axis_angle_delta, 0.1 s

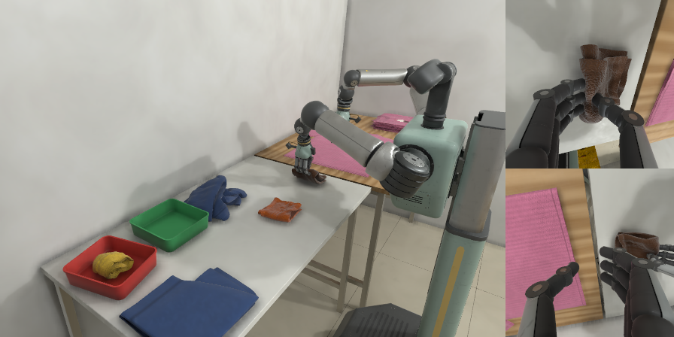R 491 -346 187, 1 8 -100, 9 99 8, 32, tips 0 -26 145, 23 23 147, 0 24 146, -23 23 147. L 563 -148 81, -2 -23 -97, -7 -97 23, 7, tips 0 12 144, 23 -14 147, 0 -12 148, -23 -14 146. Base. Camera -90 1233 764, 52 -75 -41, -82 -57 0

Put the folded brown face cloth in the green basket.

right position: 0.0 0.0 0.0; gripper: 3.2; thumb: 0.0 0.0 0.0; index: 0.0 0.0 0.0; middle: 0.0 0.0 0.0; ring: 0.0 0.0 0.0
left position: 0.1 0.6 3.0; rotation: 1.00 -0.04 0.00 2.6; gripper: 0.0; thumb: 0.0 -0.6 -0.3; index: 0.0 0.0 0.0; middle: 0.0 0.9 -0.3; ring: 0.0 0.0 0.0
base: 0.0 0.0 0.0
